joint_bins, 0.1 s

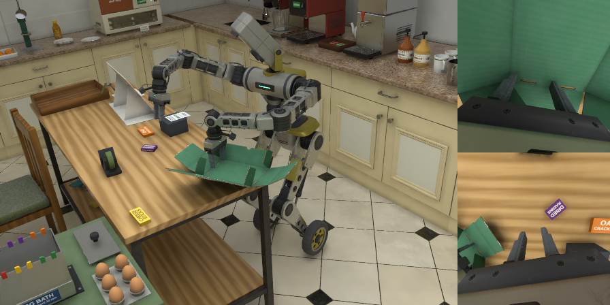R joints 122 42 -116 77 -73 82 -147, 553 -279 982, 21 0 -98, -5 -100 -1, 30. L joints 85 13 -87 76 -95 91 -17, 492 24 816, 0 0 -100, 98 18 0, 68. Torso joints 291. Base. Camera 1684 1322 1781, -62 -63 -46, -68 73 -8

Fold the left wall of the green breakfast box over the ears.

128 128 128 128 128 128 128 69 128 120 128 122 128 128 123 156 128 128 128 128
